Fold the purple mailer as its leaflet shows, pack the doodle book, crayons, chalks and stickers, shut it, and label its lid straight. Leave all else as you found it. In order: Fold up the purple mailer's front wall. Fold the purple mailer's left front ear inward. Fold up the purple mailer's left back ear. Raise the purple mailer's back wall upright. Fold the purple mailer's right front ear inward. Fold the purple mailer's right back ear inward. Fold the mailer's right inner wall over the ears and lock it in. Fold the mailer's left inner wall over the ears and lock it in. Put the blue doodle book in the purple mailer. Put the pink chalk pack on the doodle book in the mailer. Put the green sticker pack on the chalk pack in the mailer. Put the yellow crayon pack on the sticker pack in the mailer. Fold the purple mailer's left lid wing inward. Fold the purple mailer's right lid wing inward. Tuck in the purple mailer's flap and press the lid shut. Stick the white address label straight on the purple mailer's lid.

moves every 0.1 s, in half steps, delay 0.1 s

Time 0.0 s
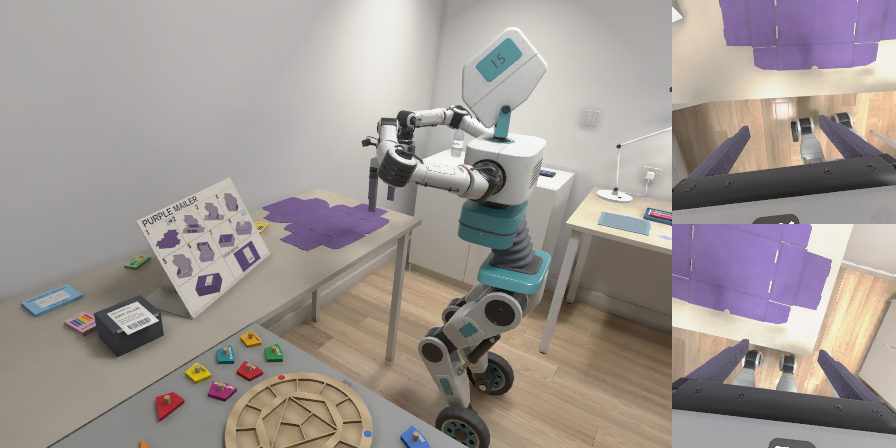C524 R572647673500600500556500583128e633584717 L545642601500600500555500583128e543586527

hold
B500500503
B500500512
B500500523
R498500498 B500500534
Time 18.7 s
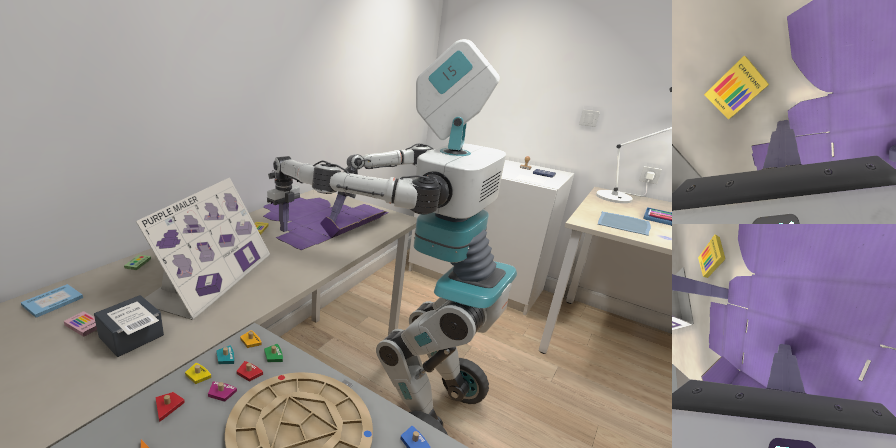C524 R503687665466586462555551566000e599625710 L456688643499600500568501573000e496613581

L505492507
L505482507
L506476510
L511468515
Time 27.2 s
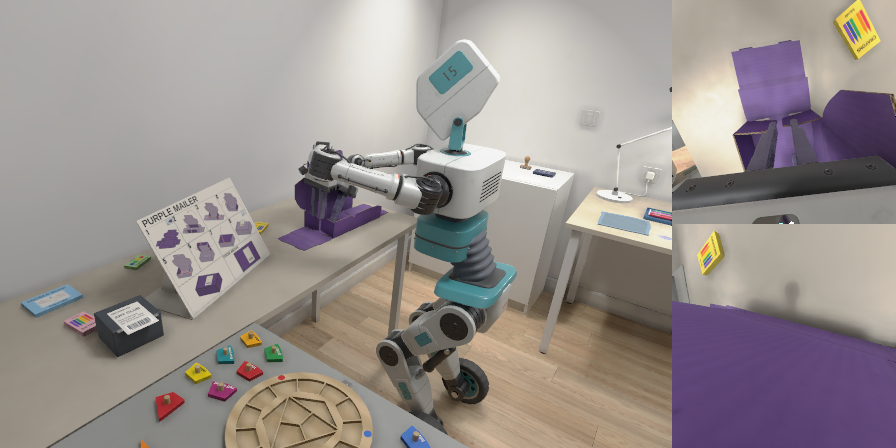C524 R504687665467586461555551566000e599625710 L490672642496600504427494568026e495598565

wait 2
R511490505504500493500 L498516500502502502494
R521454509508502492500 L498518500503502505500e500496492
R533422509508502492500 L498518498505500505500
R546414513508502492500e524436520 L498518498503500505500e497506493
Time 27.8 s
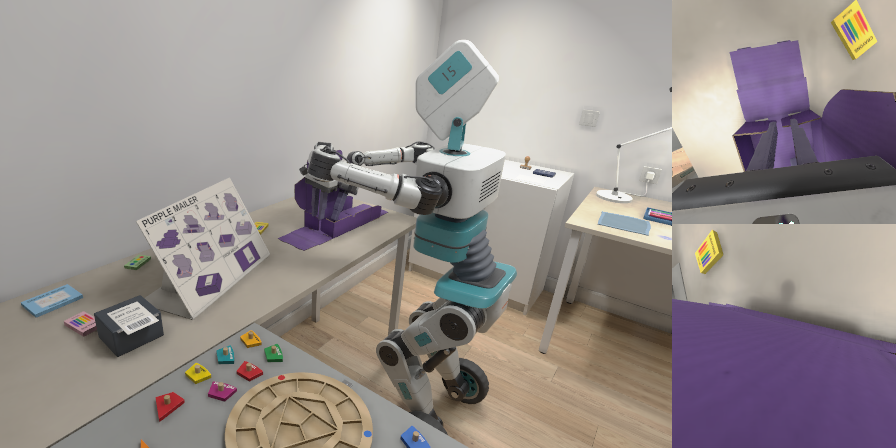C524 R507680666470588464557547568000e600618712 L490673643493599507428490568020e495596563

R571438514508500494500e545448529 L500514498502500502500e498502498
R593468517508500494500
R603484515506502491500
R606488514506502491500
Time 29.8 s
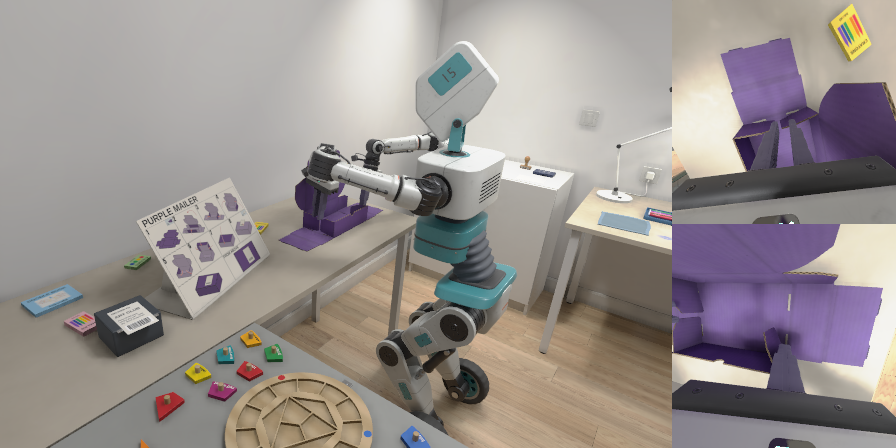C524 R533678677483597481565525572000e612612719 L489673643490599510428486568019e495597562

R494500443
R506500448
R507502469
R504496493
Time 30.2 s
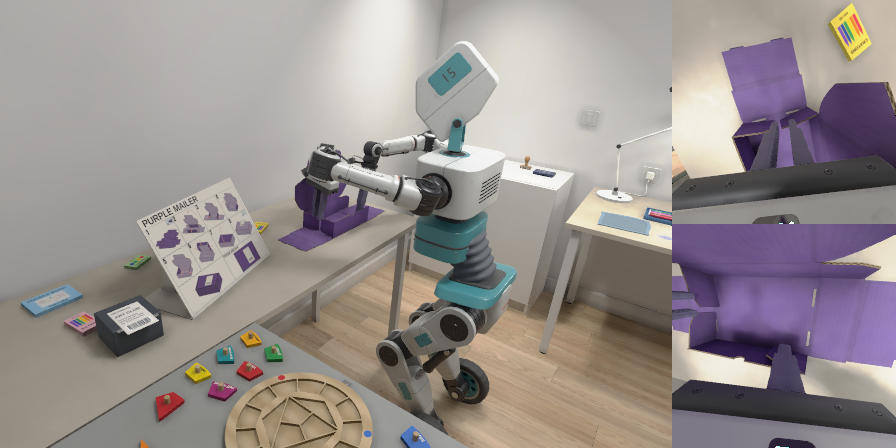C524 R532678666483597481565526572000e608611717 L490673643490599510428486568019e495597562

R496466528496506501500
R491438559491516504500e537474517
R499448586488524508500
R509474605483530511500
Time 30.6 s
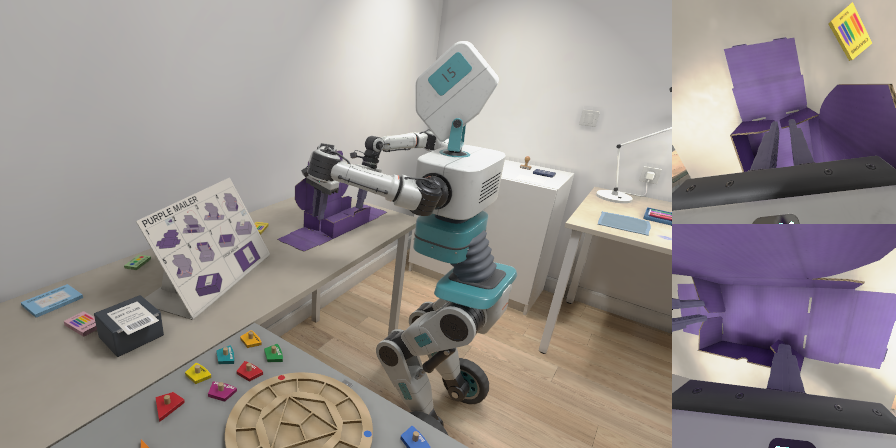C524 R531671672480596479568529567000e612608719 L490673643490599510428486568019e495597562

R516496612481532510500
R517506613483534511500
R505518612485534511500
R488528608483532511500
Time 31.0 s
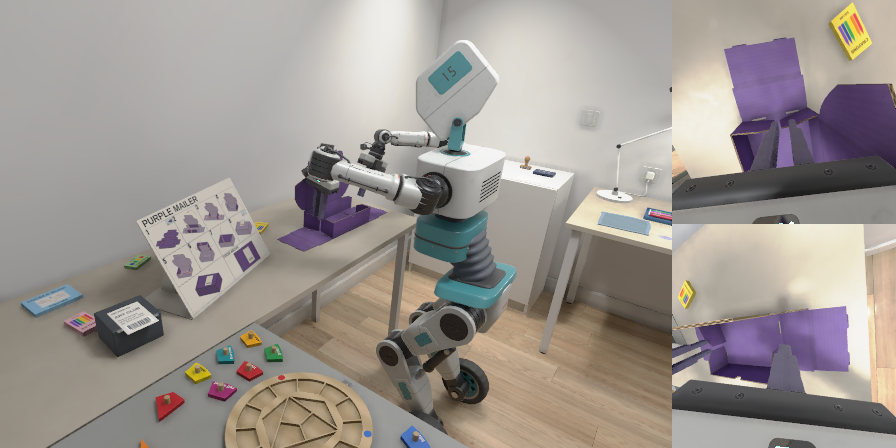C524 R534667696466590474579543544000e631612725 L490673643490599510428486568019e495596562

R465538592486530509500
R445544572488526508500
R421542521493514505500e439518488
R418534473500504502500
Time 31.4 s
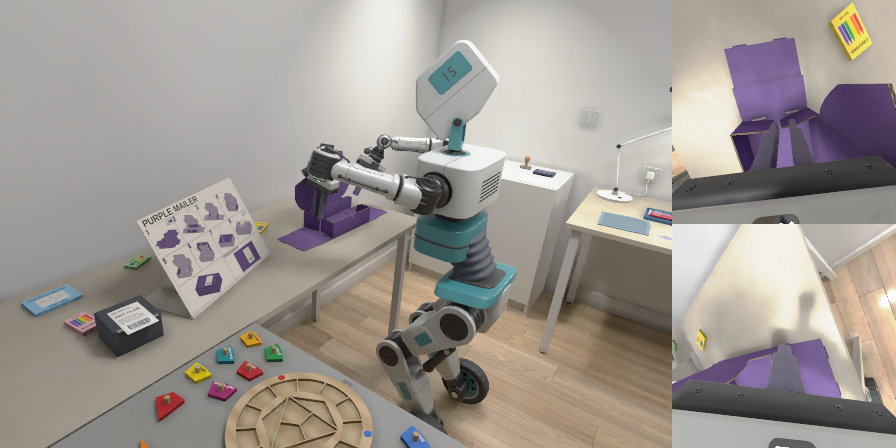C524 R526676717453584472583553518000e629620724 L490673643490599510428486568019e494596562

R474518453
R542506452
R557498447508498502500
R539496435514494501500
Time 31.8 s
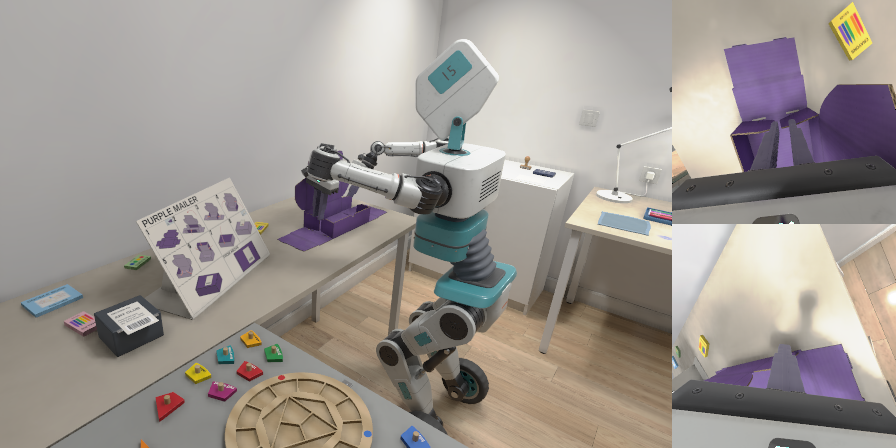C524 R525679708452584474583553518000e633620725 L490673643490599510428486568019e494596562

R516498430520490501500
R497498432527488500500
R476500433527488500500
R458500439527488500500e428478484
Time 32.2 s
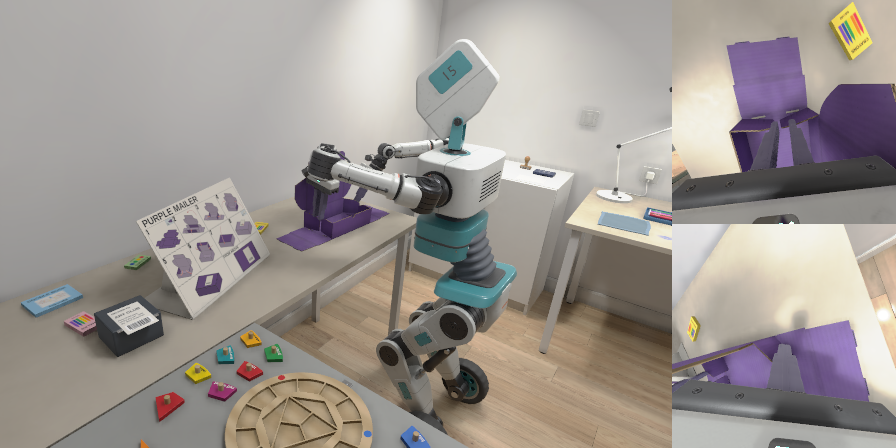C524 R528679695453587484581550531000e632617725 L490673643491599510428486568019e494596562

R451502454527488500500e423478478
R447502470524490501500e426480473
R445502488514494501500e444490477
R449502501
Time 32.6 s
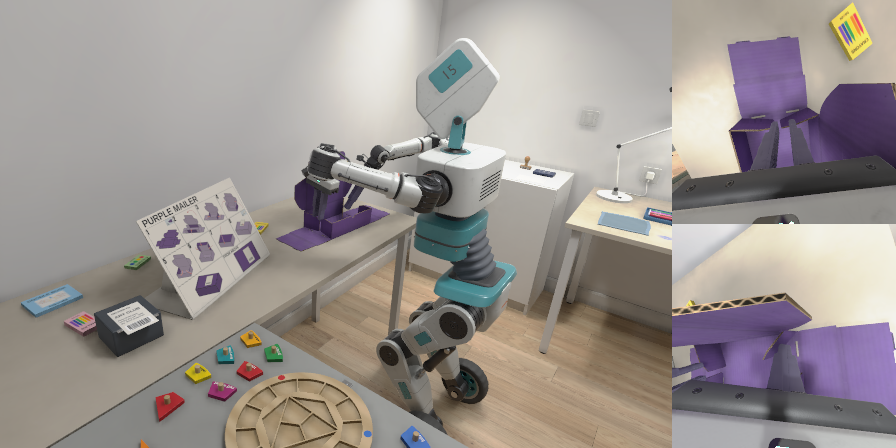C524 R516679684453588499577542548000e613612719 L490673643490599510428486568019e495596562

R468502505
R491496502
R519464496500498498500
R549434493502496492500
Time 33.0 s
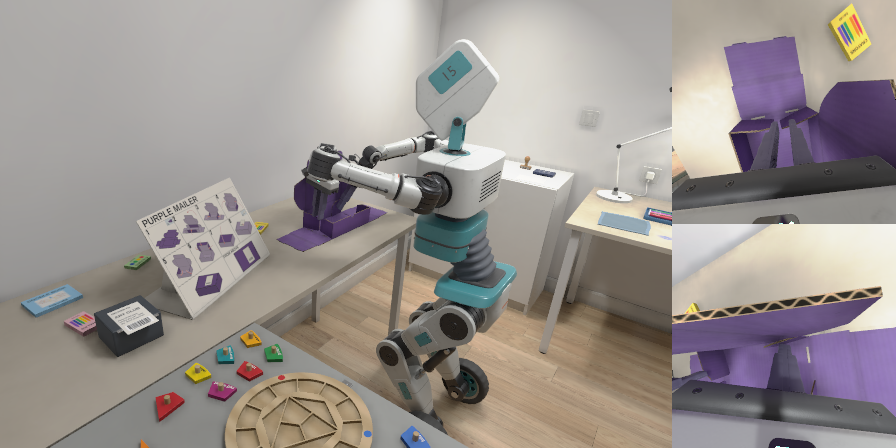C524 R512678684454589499577541549000e611610718 L489673643490599510428486568019e494596562

R572436510504490484500
R585454534503486478500
R591474551504484474500
R591490562504482472500
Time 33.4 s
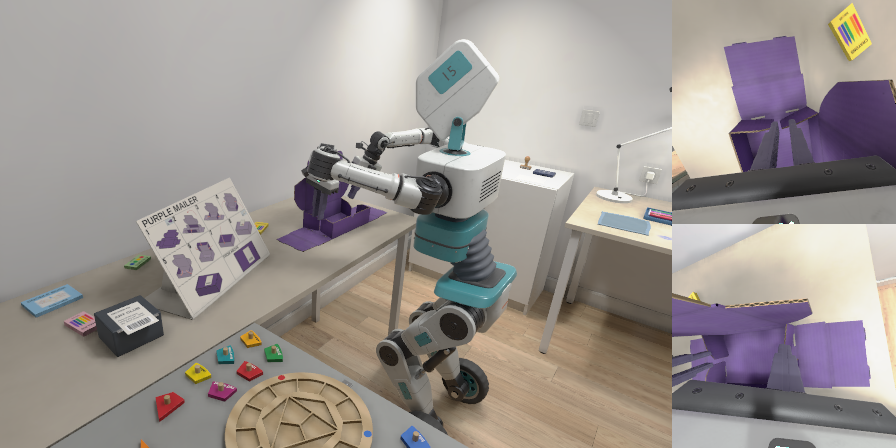C524 R525666687462593498577532555000e618604721 L490673643490599510428486568019e494596562

R587504569504482472500
R584516574504482472500
R579532575504484472500
R570548571506484473500e521506505
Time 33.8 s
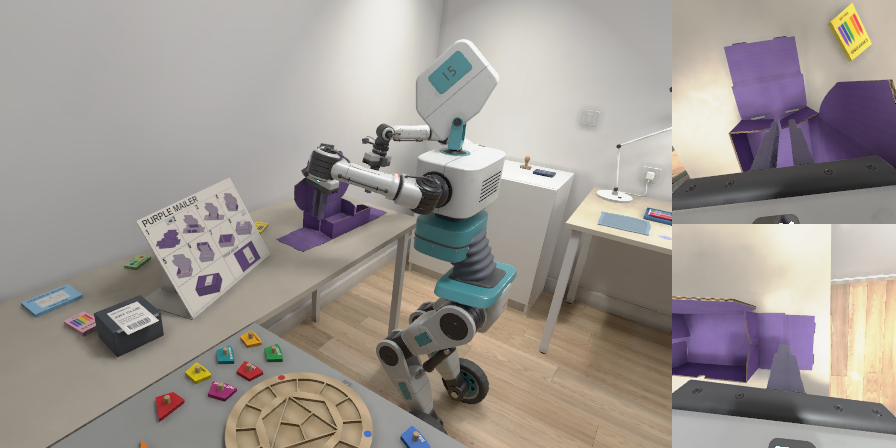C524 R547666704484599498573513567000e631605724 L490673643490599510428486568019e494596562

R553562557505486477500
R532568538504490482500
R518566520502494490500
R505554507
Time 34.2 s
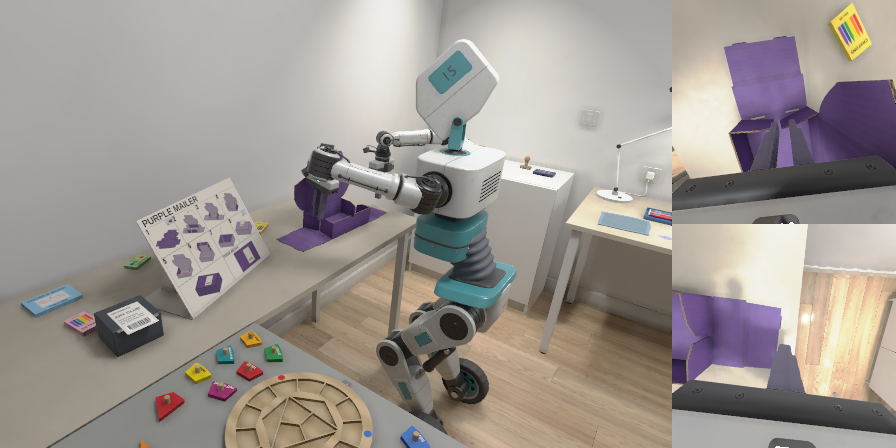C524 R557678714499600499568501574000e632607725 L490673643490599510428486568019e494596562

R500530502
hold
R500502500
hold
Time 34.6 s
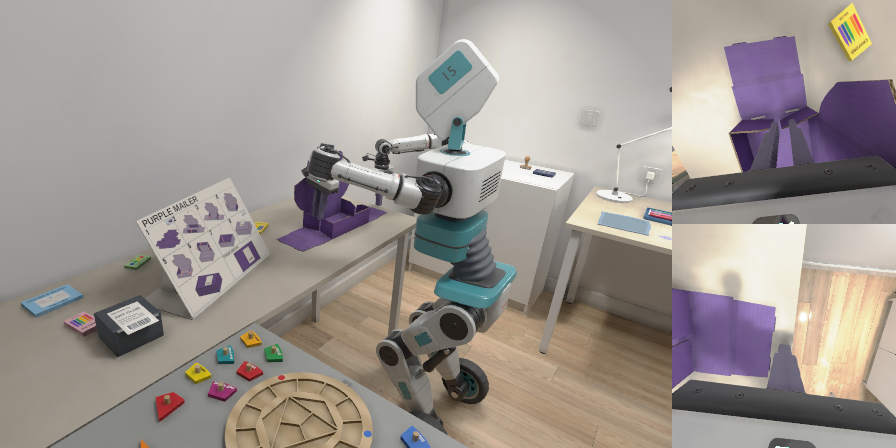C524 R558686715500600500567500574000e632610725 L490673643490599510428486568019e494596562

hold
R498500500
hold
R496500501
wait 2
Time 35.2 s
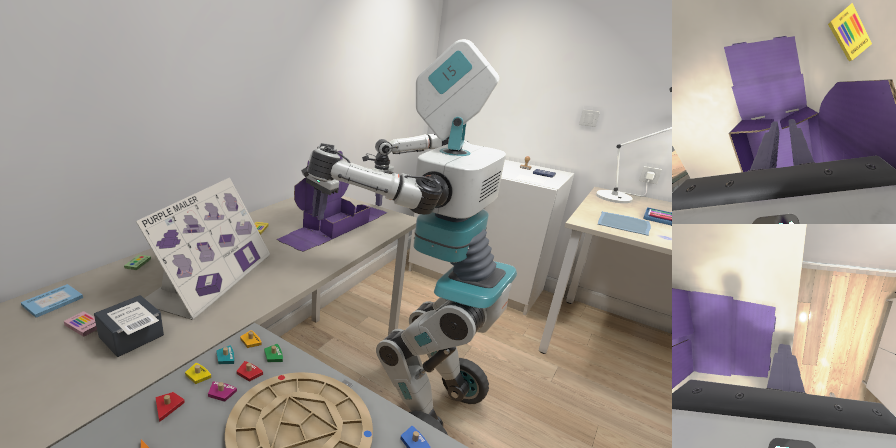C524 R557686715500600500567500574000e632610725 L490673643490599510428486568019e494596562

hold
R489514493500498500500 L497516493
R480524489 L494520490
R478518487500498498500 L491522488
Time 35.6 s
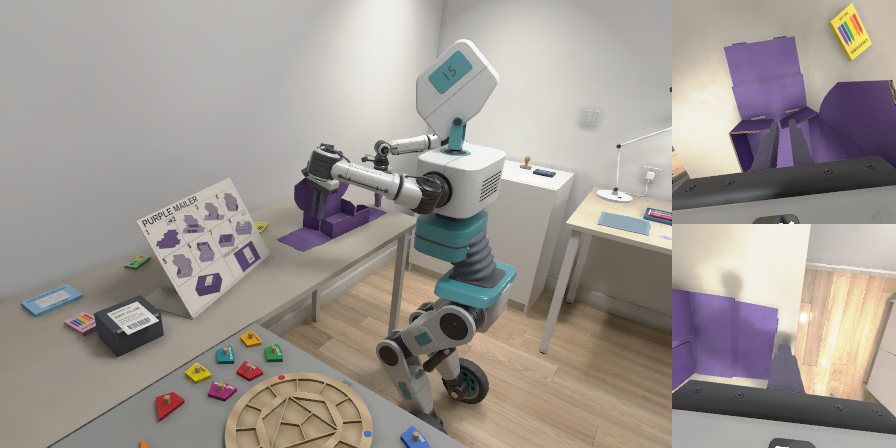C524 R555688714500600500566500575000e629612725 L489673642490599510428486568018e494596561

R483506486 L491524486
R489504487 L492526488
R490502490
R492496492
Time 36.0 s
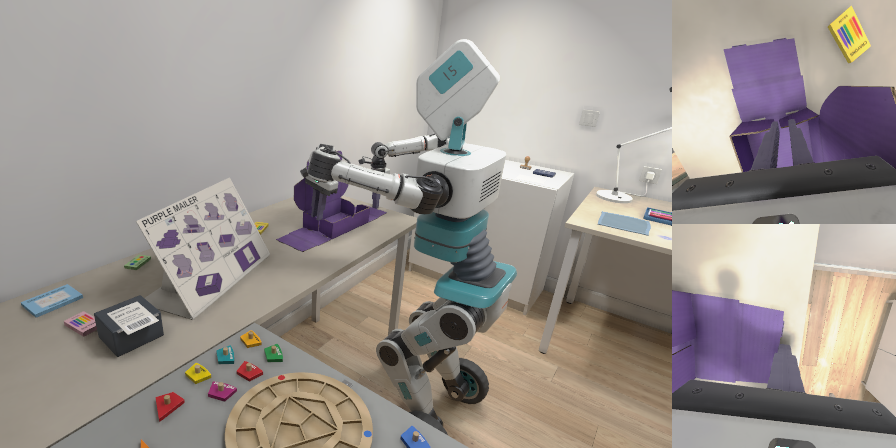C524 R554688713501600501566498575000e627611724 L489673642490599511428485568018e494597560

R492488492
R492476492
R490468491
R485462486
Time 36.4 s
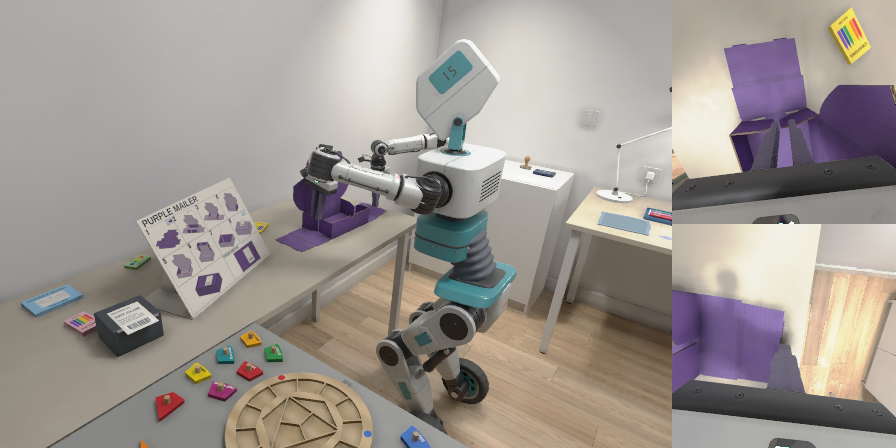C524 R554685712501600501566499575000e626611724 L488673641490599511428485568018e494597560

R480460481
R475462474
R472464471 L499524494
R472470469
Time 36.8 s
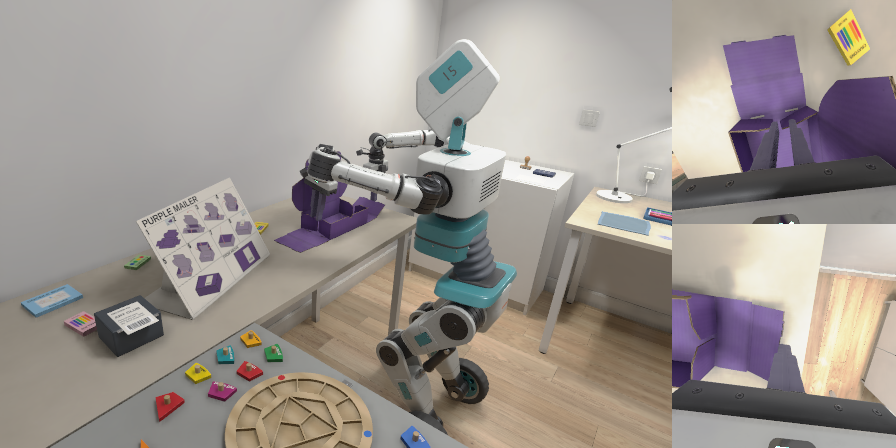C524 R550676708501600501566499575000e622606722 L488673641489599511428485568019e494597560

R470478469
R474496471e477492491
R479510477e483494492
R482506481e489500495
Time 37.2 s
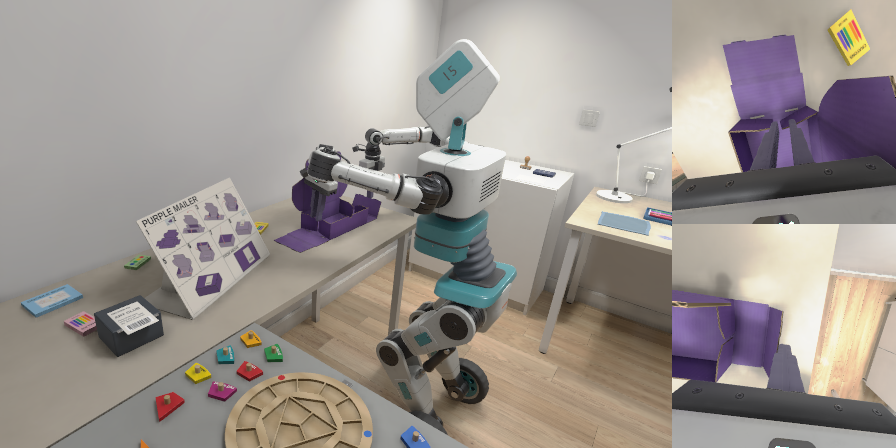C524 R545673702501600500566499575000e617604720 L488673641489599511428485568019e494597560

R485484486e491494496
R480468481e484484490
R473462473
R469462466
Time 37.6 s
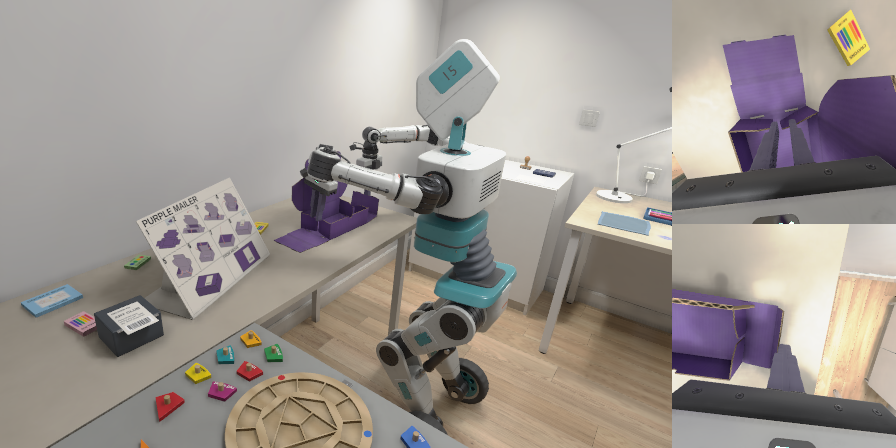C524 R541667697501600500566499575000e612602718 L488673641489599511428485568020e494597560

R467464464500500502524
R469470466
R472480471500500500540
R474490471500500500540
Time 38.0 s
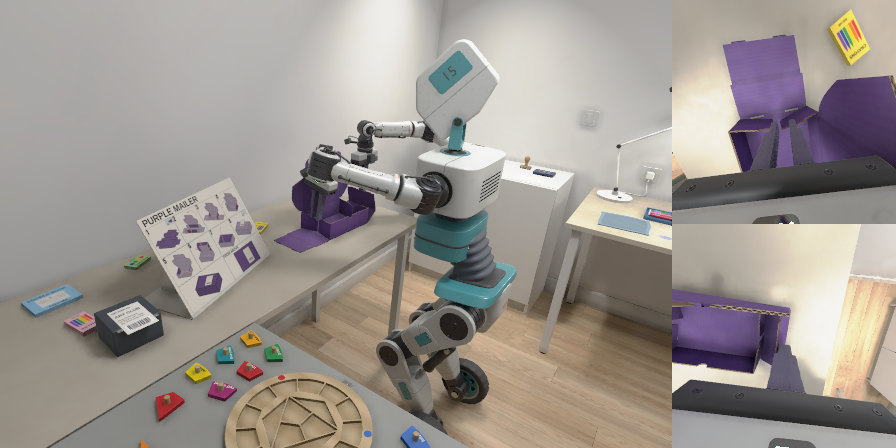C524 R534661690500600500566500575000e605598713 L488673641489599511428485568019e494597560

R474498471500500500540
R472512471500500500540
R472524469500500500540
R476536472
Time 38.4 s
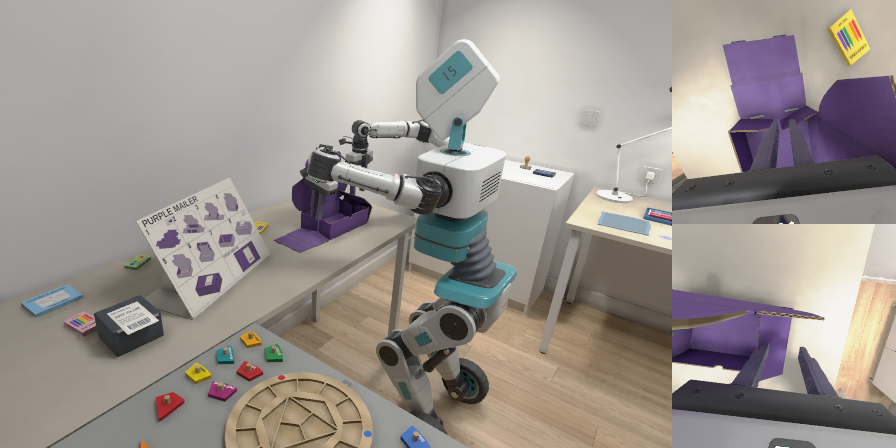C524 R529662683500600501566499575075e599599709 L488673641489599511428485568019e494597560

R477544474
R482548481
R487548485
R492532492
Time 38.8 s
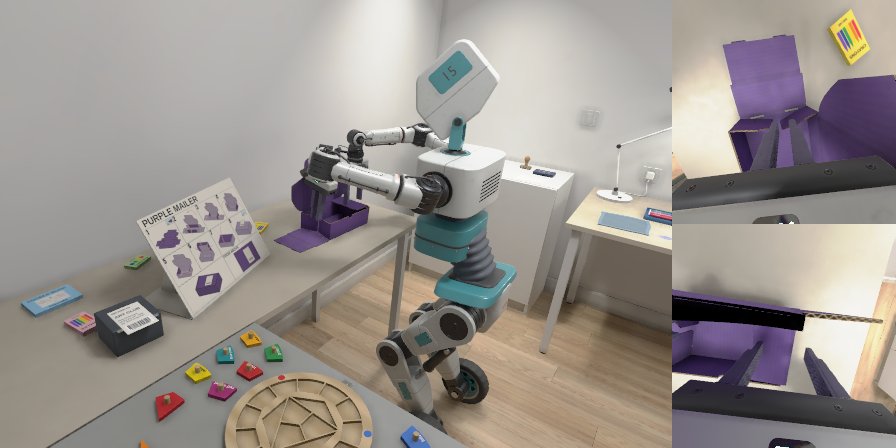C524 R525671679500600501566500575076e594603706 L488673641489599511428485568020e494597560

hold
hold
hold
R500504502500500500480
hold
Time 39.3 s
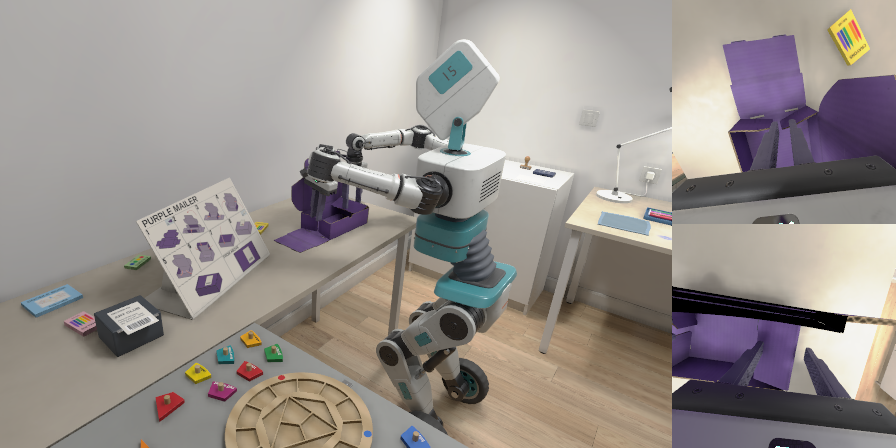C524 R525673678500600500566500575076e594604706 L488673641489599511428485568019e494597560

hold
hold
hold
R499502504
